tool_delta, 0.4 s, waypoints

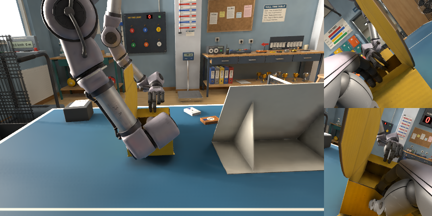R -69 348 613, -30 87 39, 12 -37 92, 6, tips 18 43 124, 21 56 123, 5 71 125, -11 40 66, -27 38 60. L -55 325 842, 0 83 -55, 0 55 83, 49, tips 15 -15 124, 23 -78 125, 5 -79 126, -11 -40 66, -27 -37 60. Base. Camera 401, -1 35 94, 100 4 0

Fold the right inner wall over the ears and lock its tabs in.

R499498504500502501494t502514494i499487494m500500500r500500500l500500500 L499504518507500500499t500500500i500500500m500502499r500500500l500501500
